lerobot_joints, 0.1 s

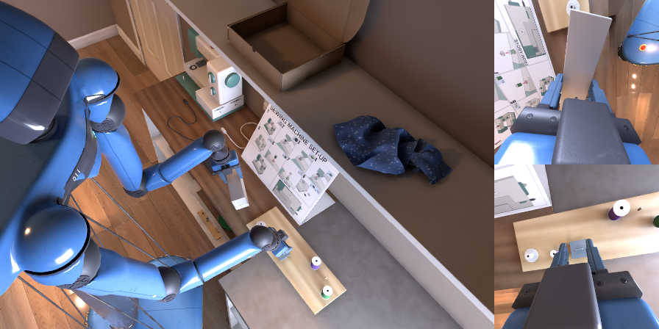R joints -24 17 79 4 -66 -7, 598 29 868, 43 26 -86, 51 -86 0, 36. L joints 12 -5 128 3 -109 -93, 424 276 962, 25 0 -97, -96 -14 -25, 51. Torso joints 737. Base. Camera 425 -552 2168, 4 59 -81, 100 -6 0
{"right_j1.pos": -23.9, "right_j2.pos": 17.0, "right_j3.pos": 79.1, "right_j4.pos": 3.9, "right_j5.pos": -66.1, "right_j6.pos": -7.3, "right_grip.pos": 38, "left_j1.pos": 11.9, "left_j2.pos": -4.7, "left_j3.pos": 127.8, "left_j4.pos": 3.2, "left_j5.pos": -108.6, "left_j6.pos": -92.5, "left_grip.pos": 55, "t1.pos": 736.5, "forward.pos": 0.0, "left.pos": 0.0, "turn_left.pos": 0.0}

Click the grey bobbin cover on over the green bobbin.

{"right_j1.pos": -23.9, "right_j2.pos": 17.0, "right_j3.pos": 78.2, "right_j4.pos": 3.9, "right_j5.pos": -65.2, "right_j6.pos": -7.4, "right_grip.pos": 38, "left_j1.pos": 11.9, "left_j2.pos": -4.7, "left_j3.pos": 127.9, "left_j4.pos": 3.2, "left_j5.pos": -108.7, "left_j6.pos": -92.5, "left_grip.pos": 44, "t1.pos": 736.5, "forward.pos": 0.0, "left.pos": -0.1, "turn_left.pos": 0.0}
